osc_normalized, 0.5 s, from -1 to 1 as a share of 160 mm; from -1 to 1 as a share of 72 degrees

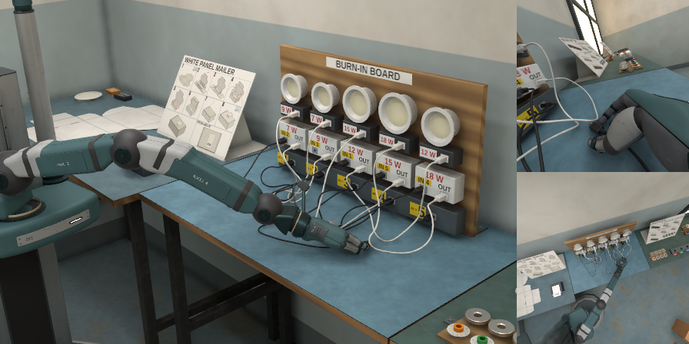R 782 492 12, 24 81 -53, 96 -29 0, 16, tips 15 24 125, 15 67 125, 7 44 74. Base. Camera 1656 -695 802, -66 65 -38, 72 70 -5

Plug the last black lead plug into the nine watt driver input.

[0.028, 0.027, -0.004, 0.000, 0.000, 0.000, 0.82, 0.004, 0.050, -0.005, 0.001, -0.027, 0.000, 0.000, 0.000, 0.000, 0.000, 0.000, 0.000]
